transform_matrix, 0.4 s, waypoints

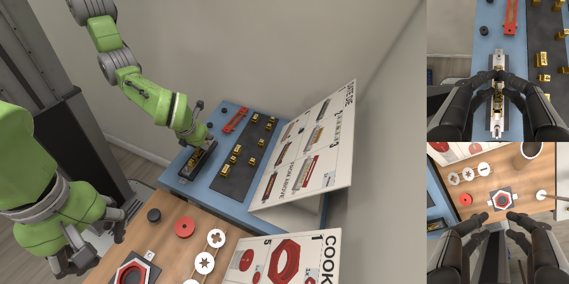R 425 -211 192, 4 3 -100, -24 -97 -4, 30, tips 18 -23 147, 18 22 146, -18 22 146, -18 -23 147. L 406 176 73, 0 50 -87, 100 0 0, 0, tips 18 5 146, 18 -8 146, -18 -12 147, -18 15 146. Base. Camera 645 -232 566, -29 63 -72, 90 44 2
right matrix: 0.970 -0.239 0.044 0.425 -0.240 -0.970 0.030 -0.211 0.035 -0.040 -0.999 0.192; gripper: 0.030; thumb: 0.018 -0.023 0.147; index: 0.018 0.022 0.146; middle: -0.018 0.022 0.146; ring: -0.018 -0.023 0.147
left matrix: 0.004 1.000 0.000 0.406 0.868 -0.003 0.496 0.176 0.496 -0.002 -0.868 0.073; gripper: 0.000; thumb: 0.018 0.005 0.146; index: 0.018 -0.008 0.146; middle: -0.018 -0.012 0.147; ring: -0.018 0.015 0.146
base: 0.000 0.000 0.000

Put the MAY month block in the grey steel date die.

right matrix: 0.970 -0.239 0.044 0.425 -0.240 -0.970 0.029 -0.211 0.036 -0.039 -0.999 0.192; index: 0.018 0.023 0.147; middle: -0.018 0.023 0.147
left matrix: 0.003 1.000 0.001 0.406 0.867 -0.003 0.498 0.175 0.498 -0.001 -0.867 0.071; thumb: 0.018 0.003 0.144; index: 0.018 -0.004 0.145; middle: -0.018 -0.007 0.145; ring: -0.018 0.009 0.145
